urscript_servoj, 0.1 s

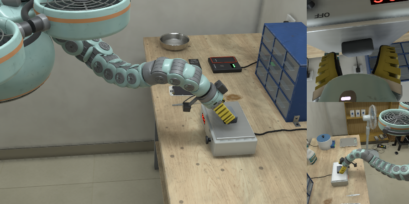R joints 58 20 16 14 42 -28 -33, 462 -535 1010, 51 -43 -74, 65 76 0, 73. Torso joints 644. Camera -455 -985 1723, 64 53 -56, 64 -77 0
servoj([1.0135, 0.3442, 0.2798, 0.2443, 0.7353, -0.4826, -0.5720])
rq_move(41)
set_torso([0.644])

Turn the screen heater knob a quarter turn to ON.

servoj([1.0676, 0.2852, 0.3287, 0.3395, 0.8140, -0.5244, -0.4544])
rq_move(82)
